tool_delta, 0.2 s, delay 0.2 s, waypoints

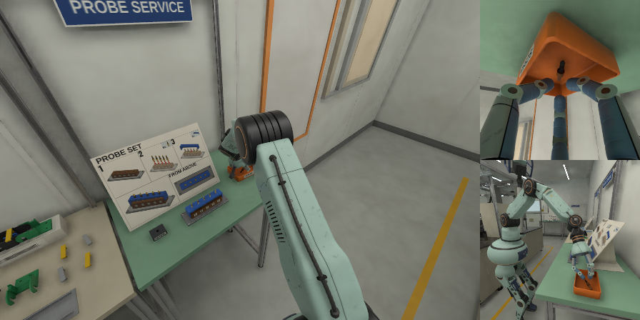R 12 624 754, 20 82 53, -67 -28 68, 21, tips 0 -18 146, 16 9 146, -16 9 146. Base. Camera 1553, 0 62 79, 100 0 0

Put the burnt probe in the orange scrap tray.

R486506475501501501527t500485500i512507500m487507500 B500500500
